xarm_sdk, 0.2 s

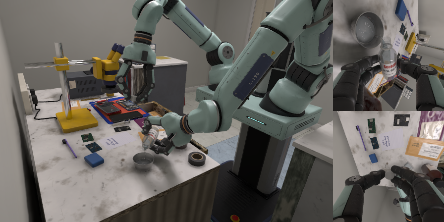R 664 -60 215, 25 10 -96, -96 16 -24, 12, tips 0 -19 176, 15 15 177, -15 16 178. L 630 11 72, 21 -79 -58, 42 -46 78, 36, tips 0 29 176, 15 -29 178, -15 -29 178. Camera 975 577 459, -54 -75 -39, -82 57 5
right.set_servo_cartesian([664.1, -60.2, 214.9, -166.2, 7.6, -97.5])
right.set_gripper_position(67)
right.move_thumb(0.0, -18.6, 175.8)
right.move_index(15.2, 15.4, 177.0)
right.move_middle(-15.2, 16.3, 177.7)
left.set_servo_cartesian([630.3, 10.9, 71.8, 126.4, 13.7, 25.0])
left.set_gripper_position(198)
left.move_thumb(0.0, 29.1, 175.9)
left.move_index(15.2, -29.0, 177.7)
left.move_middle(-15.2, -28.9, 177.6)

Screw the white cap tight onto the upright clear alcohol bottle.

right.set_servo_cartesian([664.0, -60.0, 214.9, -166.2, 7.6, -97.5])
right.set_gripper_position(0)
right.move_thumb(0.0, -1.2, 168.6)
right.move_index(15.2, 0.1, 170.1)
right.move_middle(-15.2, 1.2, 171.6)
left.set_servo_cartesian([630.3, 11.1, 72.0, 126.3, 13.7, 25.1])
left.set_gripper_position(115)
left.move_thumb(0.0, 0.3, 164.0)
left.move_index(15.2, -6.4, 170.0)
left.move_middle(-15.2, -6.0, 169.7)
